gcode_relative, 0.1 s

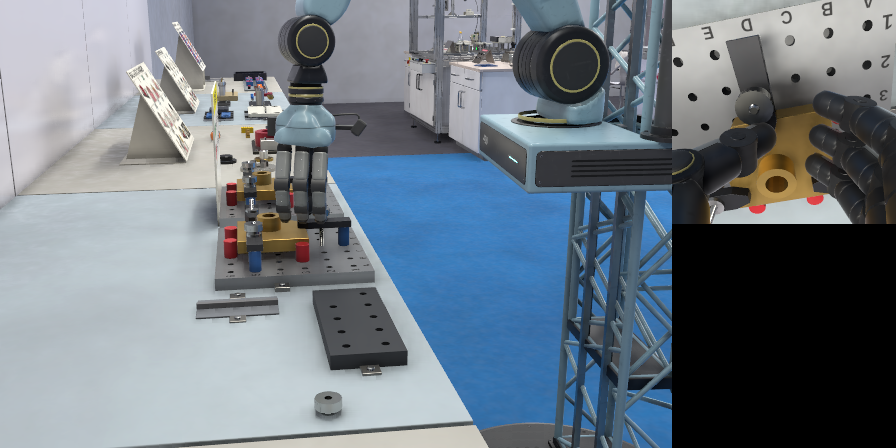R 525 108 99, 2 4 -100, 14 99 4, 27, tips 0 -19 172, 30 32 178, 0 32 179, -30 31 178. Base. Camera 522 1415 427, -4 -96 -27, -100 4 -1

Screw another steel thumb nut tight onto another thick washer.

G91 G1 X-5.4 Y-4.2 Z-1.8 A1.3 B-0.6 C-0.2 S49.2
M100 (thumb) 0.0 -3.3 0.5
